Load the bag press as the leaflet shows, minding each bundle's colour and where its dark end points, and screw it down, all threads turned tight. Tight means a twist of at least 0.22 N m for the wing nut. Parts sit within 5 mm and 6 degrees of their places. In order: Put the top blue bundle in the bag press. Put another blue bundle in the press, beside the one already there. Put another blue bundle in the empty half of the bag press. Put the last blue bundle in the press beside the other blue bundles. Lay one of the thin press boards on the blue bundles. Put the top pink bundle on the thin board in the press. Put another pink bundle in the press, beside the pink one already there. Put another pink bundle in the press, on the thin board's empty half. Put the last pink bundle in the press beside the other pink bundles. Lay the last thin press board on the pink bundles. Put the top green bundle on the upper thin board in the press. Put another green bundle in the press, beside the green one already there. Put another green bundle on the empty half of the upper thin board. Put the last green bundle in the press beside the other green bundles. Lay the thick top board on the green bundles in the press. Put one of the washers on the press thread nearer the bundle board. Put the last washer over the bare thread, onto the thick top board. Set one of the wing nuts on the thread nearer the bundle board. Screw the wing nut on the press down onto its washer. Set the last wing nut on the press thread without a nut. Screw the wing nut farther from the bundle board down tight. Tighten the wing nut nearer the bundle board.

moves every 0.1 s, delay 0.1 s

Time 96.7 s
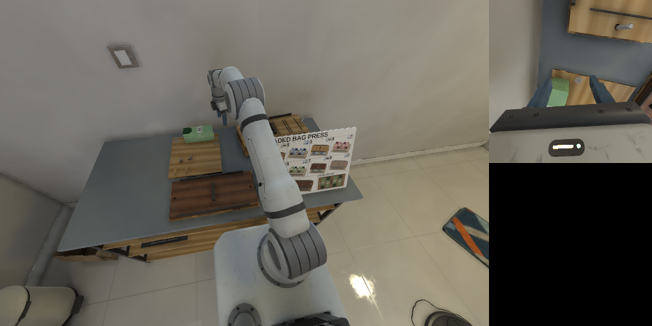C553 R460654441500600500536500407067e490572358 E490553

R445519500500515500500
R461524500500507501500
R479524501
R493515501
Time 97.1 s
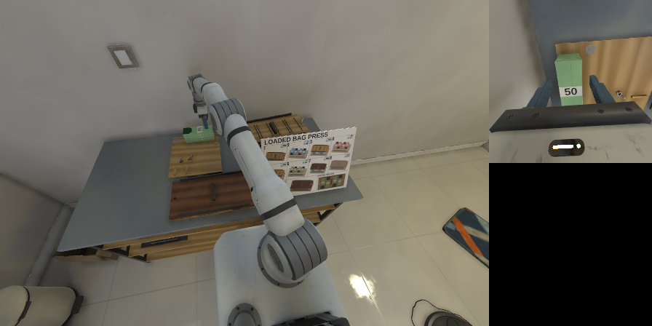C553 R441662441501600499516499401067e482588360 E490553

R498506500
hold
hold
hold
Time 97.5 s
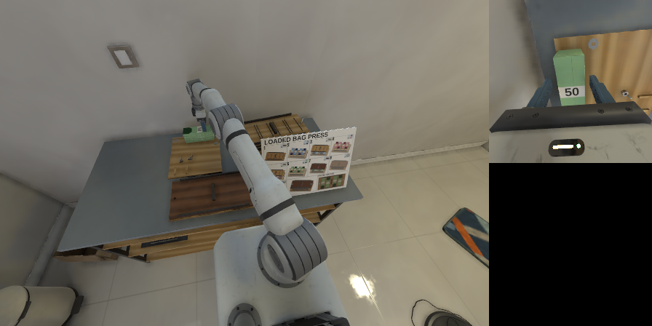C553 R439665442500600500516500401067e481589360 E490553

R501505500
R501510499
R501514499
R500512500501500500481
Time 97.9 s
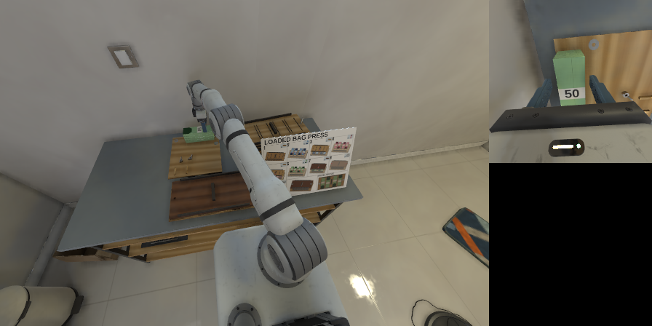C553 R440668441500600500516500401067e481590360 E490553

R500508500
R500504500
hold
hold
